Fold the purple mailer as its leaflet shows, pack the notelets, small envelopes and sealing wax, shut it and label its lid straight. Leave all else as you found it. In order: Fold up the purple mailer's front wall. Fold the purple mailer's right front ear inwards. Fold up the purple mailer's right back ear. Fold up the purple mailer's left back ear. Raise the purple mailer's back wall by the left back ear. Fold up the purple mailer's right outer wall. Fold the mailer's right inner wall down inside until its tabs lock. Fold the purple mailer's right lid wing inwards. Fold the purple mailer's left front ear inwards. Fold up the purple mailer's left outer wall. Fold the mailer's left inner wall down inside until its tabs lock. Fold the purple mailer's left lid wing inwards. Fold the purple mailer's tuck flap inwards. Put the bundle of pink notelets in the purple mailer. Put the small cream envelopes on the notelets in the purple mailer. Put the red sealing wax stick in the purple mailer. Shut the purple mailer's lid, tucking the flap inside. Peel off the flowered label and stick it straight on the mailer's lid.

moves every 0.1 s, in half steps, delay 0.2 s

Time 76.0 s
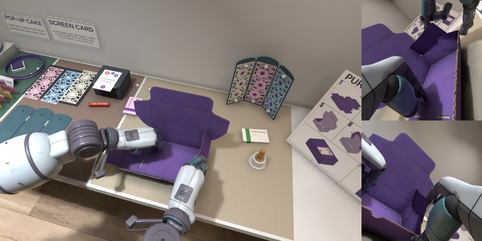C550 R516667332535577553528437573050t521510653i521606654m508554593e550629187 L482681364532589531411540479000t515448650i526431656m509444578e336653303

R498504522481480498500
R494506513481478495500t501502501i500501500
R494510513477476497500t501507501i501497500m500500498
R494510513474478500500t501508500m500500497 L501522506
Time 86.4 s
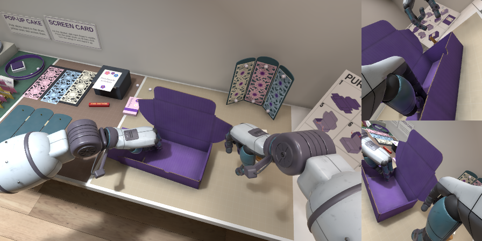C550 R542652337490599503479495598030t522523653i522592654m509554592e576577202 L482681365532590530411540478000t514446650i525433655m509444578e335653303

R520520548501530524500
R520526555500530526500e495528532
R517528555501528524500
R498530556504524524500
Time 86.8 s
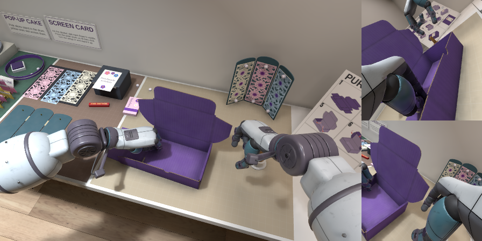C550 R546655345474596507502494600030t522523653i522593654m509554592e575581206 L482681365532590530411540478000t514446650i525433655m509444578e335653303

R478536549504518524500
R462532536503510518500
R457526524504504511500
R471516513
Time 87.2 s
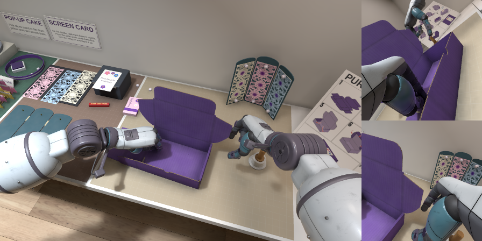C550 R541661355460591513516493598030t522523653i522593654m509554593e573589213 L482681365532590530411539478000t514446650i525433655m509444578e335653303

hold
hold
hold
R498504490499502502500
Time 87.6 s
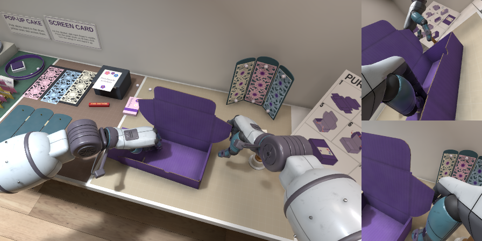C550 R538663356459590514517492598030t522523653i522593654m509554593e572591214 L482681365532590530411540478000t514446650i525433655m509444578e335653303

R493504476500504500500
R487504469503504497500
R484504469505504494500
R479502472508506491500
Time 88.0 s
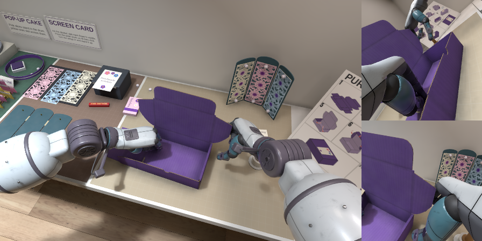C550 R535663351461590517519491598030t522523653i522593654m509554593e573589210 L482681365532590530411540478000t514446650i525433655m509444578e335653303

R475502474512506489500
R465498476516508487500i500498500
R458496479517508488500
R453494488520508491500
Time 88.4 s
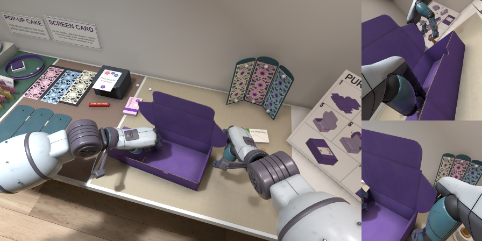C550 R531662346469592525523482596031t522523653i521595655m509554593e573588202 L482681364533590530411540479000t514446650i526433655m509444578e335653303

R454494496522508492500i501496500e485544475
R455496507521508494500
R458498520521508494500
R466500532521508494500i500499500
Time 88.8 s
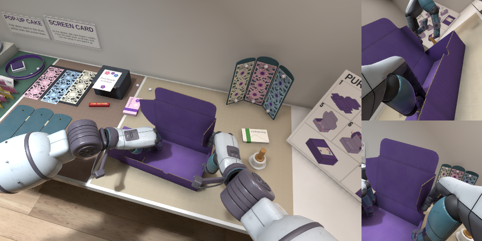C550 R522660345476589540527466590029t522523653i522592655m509554593e570596197 L482681364533590530411540479000t514446650i525433655m509444578e335653303

R474500538518508494500
R484500541514506496500i500501500
R493500543510504498500
R501502542i500502500
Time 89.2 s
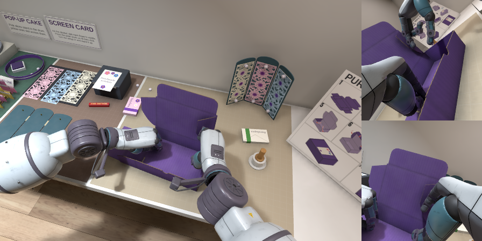C550 R516660352482584552530454584029t522523653i522590654m509554593e563613198 L482681364533590530411540479000t514446650i525433655m509444578e335653303

R506502533i500503501
R501504496497498500500i499504501
R495502452493498502500i499505501e520458470
R497500422486496504500i499504500
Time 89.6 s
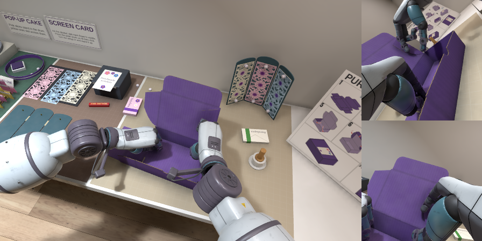C550 R516659357483583553530453583029t522523653i522591655m509554593e561616201 L482681365533590530411540479000t514446650i526433655m509444578e335653303

R498498418481492505500t500502500i500498500
R497502453480486496500i501495499
R495506496483482486500t500509499i501488498m500500498
R492510522482480480500t501517497i503482496m500499496
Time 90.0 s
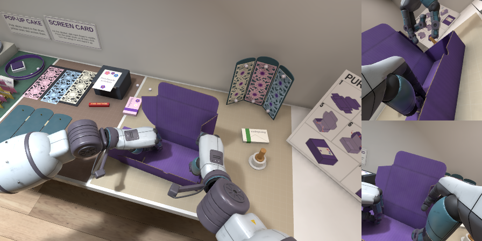C550 R514659342480588543525462589028t522524653i522592655m509554593e568600194 L482681364533590530411540479000t514446650i526433655m509444578e335653303

R490510528481478479500t500499500i500501500m500500501
R490508528481476476500t499495501
R491508526481476476500i498510502
R488508527481476476500
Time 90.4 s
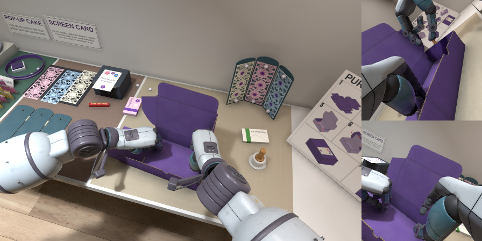C550 R513661346489595529505471596020t522530653i523586654m509554592e571597206 L482681364533590530411540479000t514446650i526433655m509444578e335653303

R488508527482478478500
R491506524485480480500
R493506518488484483500
R497504510492492491500
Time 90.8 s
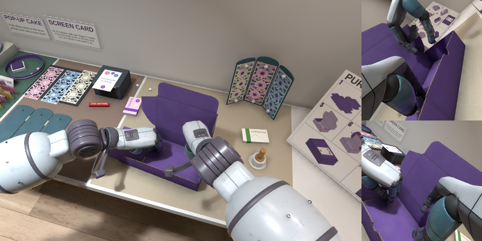C550 R511662350501599516486484598025t521526653i522589654m509554593e570597217 L482681365533590530411540479000t514446650i526433655m509444578e335653303

hold
hold
R502520501
R502538501500502500500
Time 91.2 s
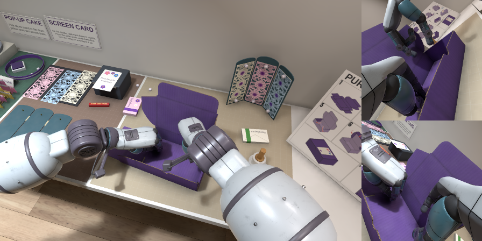C550 R510662351504599513482488598025t521526653i522589654m509554593e570597221 L482681364533590530411540479000t514446650i526433655m509444578e335653303

R500558497500504500500
R501566496500506500500e490524497
R498564496
R498550499500504500500
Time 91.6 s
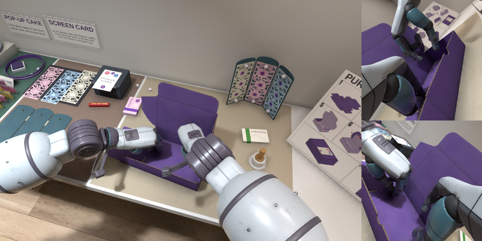C550 R510674350505599513485488598025t521526653i522589655m509554593e568602220 L482681365533590530411540479000t514446650i526433655m509444578e335653303

R501542498500502500500
R502532501
R500526503
R502528501
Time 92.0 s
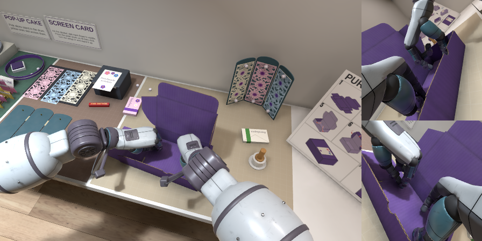C550 R510680349505599513485488598025t521526653i522589655m509554593e566605220 L482681365533590530411540479000t514446650i526433655m509444578e335653303

R503528503t502500500
hold
hold
hold
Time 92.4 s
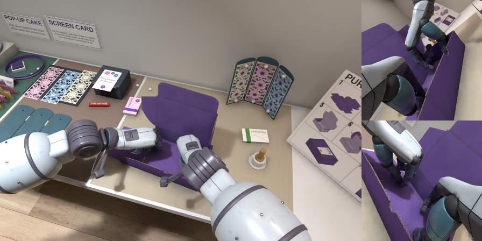C550 R510681349505599512485489598024t520527652i522589655m509554593e566605221 L482681364533590530411540479000t514445650i525433655m509444578e335652303

Rt503499501 L502518504t505490497i502515495
L502512504t500501500i500501500
Rt504499501 L502510504i500500499
Rt504499502 L502504504499502502500i500501499
Rt504499502 L502486507496510505500t501502500i500501499
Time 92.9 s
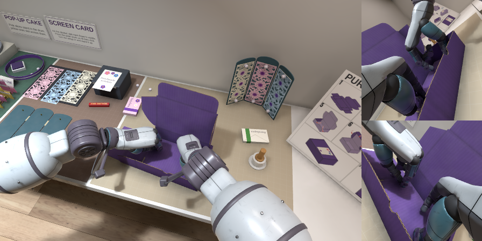C550 R510681349505599511485490598024t520527652i522589655m509554593e566605221 L482681364533590530411540479000t513446650i525430656m509444578e335652303

L502466510492518509500i500501500
Rt504499501 L503442513490526512500t502505500i500496499m500500501
R502528501t504499501 L503432513489532517500t505512502i499491499m500501507
L501428511488534518500t507519503i498487499m500502509
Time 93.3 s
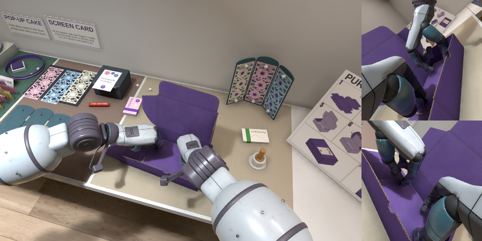C550 R510681349505599511485490598025t521526654i522589655m509554593e566605221 L482675365530593523407533488000t514449650i525430655m509444578e334643315

L495436506486534517500t506517502i498488500m500501509
L480454496484536507500t503514501i498489500m500499505
Rt505500500 L466470488484536495500t501511500i498490500m500499504
L456486482482536488500t500511501i498490500
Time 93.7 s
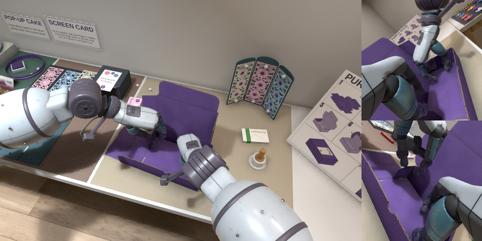C550 R510680349505599511485490598024t521527654i522589655m509554593e566605221 L481662365524596511403524506015t520467653i523417655m509446588e335627330

L449492477481534485500t501509500i499492500m500500503
L450496469482530480500
L449500461485524477500m500500502
L448504447484516472500i500499500
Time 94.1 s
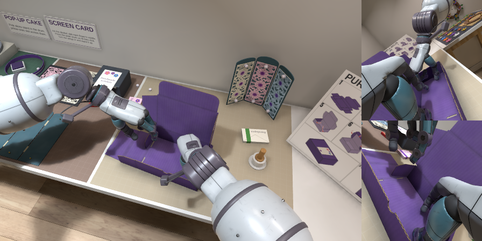C550 R510681349505599511485490598025t521526653i522589655m509554593e566605221 L471658360534594493410534526033t521479653i521406655m509445591e328628327

L449510440484510466500
L461536450486506470500
L478560469489504476500
L496570492493502484500
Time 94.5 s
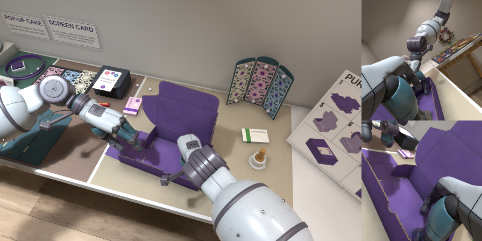C550 R510681349505599511485490598024t521527653i522589655m509554593e566605221 L461659348552583480422555531035t522480653i522404655m509445593e318639313

Rt505499501 L506564505495502491500
L506538508
L503516505
hold
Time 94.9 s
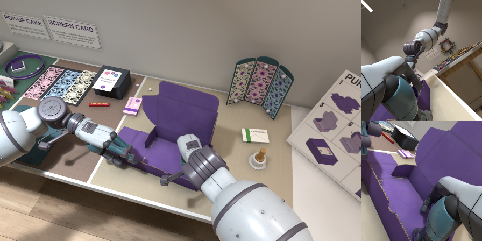C550 R510681349505599511485490598025t521527653i522589655m509554593e566605221 L461671345560576476430565529035t522480653i522404655m509445593e321646306

hold
Rt505500501 L501504514e500494510
L504504527
L514502537
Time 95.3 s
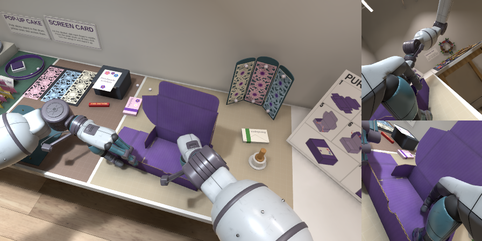C550 R510681349505599511485490598025t521526653i522589655m509554593e566605221 L461671346560576476429565529035t522480653i522404655m509445593e321646306

L525502542
L535502542
L541504536t499499501
L547504525
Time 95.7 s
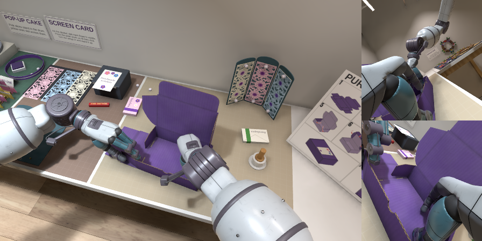C550 R510681349506599511485490598024t521527653i522589655m509554593e566605221 L464671353560576476429565529035t522481653i522404655m509445593e328645311

L551504513
L550502502e535498514
L549502491e528500507
L543504479e521504499
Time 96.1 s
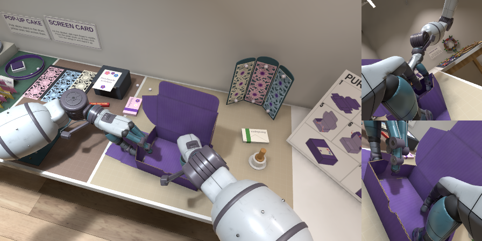C550 R510681349506599511485490598024t521527653i522589655m509554593e566605221 L474671357560576475429565529035t522480654i522404655m509445593e337645314

L540504470
L530502463
L523502459t499500499
L514504457
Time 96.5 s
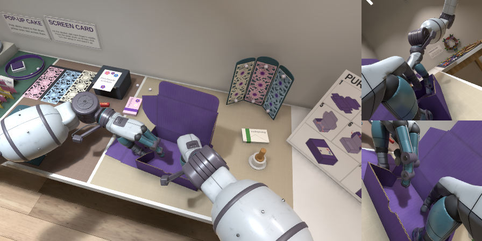C550 R510681349505599511485490598024t521527653i522589655m509554593e566605221 L482672351559577476429564529035t521480654i522404655m509445593e341646313

L506504464
L502502491
L499504520t503498500
L487504551t504498500
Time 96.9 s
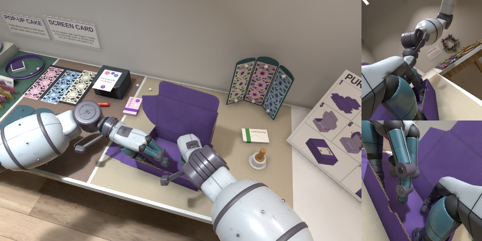C550 R510681349505599511485490598025t521527653i522589655m509554593e566605221 L484671343560577476429564529036t517481653i522404655m509445593e340648311

L469502570499500502500e498480524
L447496568501500506500t501500501e476474527
L430494557502500510500e457472524
L420496553500500513500e453468523
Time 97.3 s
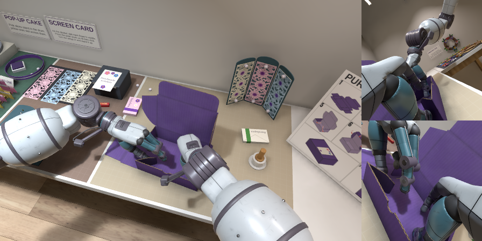C550 R510681349505599511485490598024t521527653i522589655m509554593e566605221 L480671354559577476429564529034t521480653i522404655m509445593e339644315

L418496559496500515500e457462527
L418502562492500516500
L422504563490502518500
L430506557490502518500
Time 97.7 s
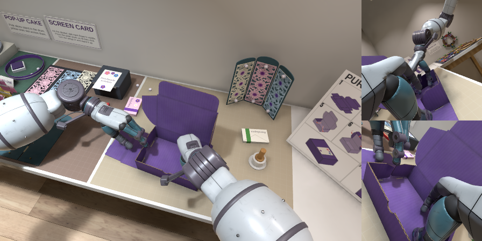C550 R510681349505599511485490598024t521527653i522589655m509554593e566605221 L462670365552582475423557529035t521480654i522404655m509445593e329637320

L445504548493502515500
L470522527
L494534511499500504500e505498504
L504538501
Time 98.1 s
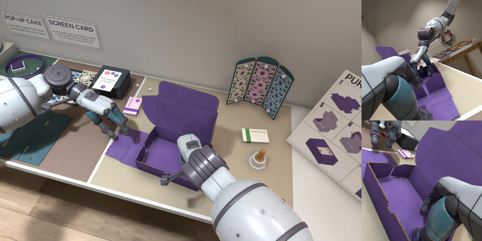C550 R510681349505599511485490598024t521527653i522589655m509554593e566605221 L448671375543585470418550526035t521480654i522404655m509445593e327632324

L506526502
L514516499
L522508495
L524506493t500501500
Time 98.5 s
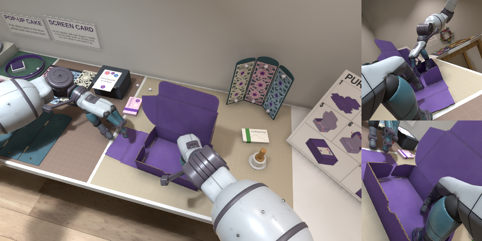C550 R510681349505599511485490598024t521527653i522589655m509554593e566605221 L448677375542586470417549526034t522479654i522404655m509445593e329633324

L519506495
L513506497t500502499
L508506499
hold
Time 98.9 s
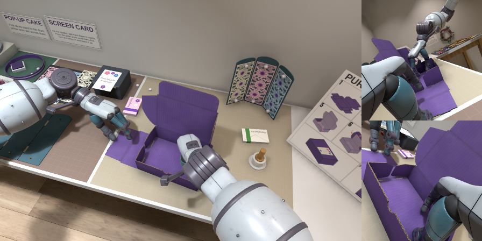C550 R510681349505599511485490598024t521527653i522589655m509554593e566605221 L451676374541586470417549526036t522481654i522404655m509445593e330633324

hold
L508508499t499498500
L510508498
L510510498498498499500t499496501
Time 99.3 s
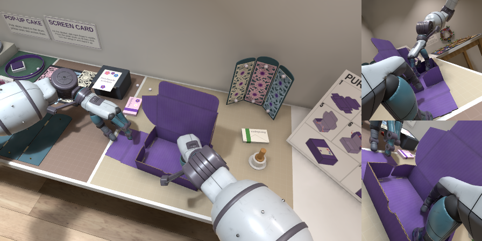C550 R510681349505599511485490598024t521527653i522589655m509554593e566605221 L452676374541586470417549526038t522483653i522404655m509445593e331633324

hold
Lt500495501
Lt500495500
L507510498501502496500t500495500
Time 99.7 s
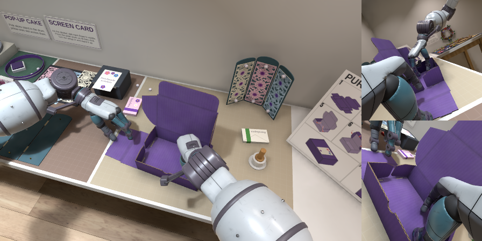C550 R510681349506599511485490598024t521527653i522589655m509554593e566605221 L452676374541587471416548526037t521482654i522404655m509445593e330633324

L506504492512502492500t500494500
L505496488521500487500
L504492485527492486500
L503490487529484487500t500492499e444516462
L506486492523478491500t500491499e445510466
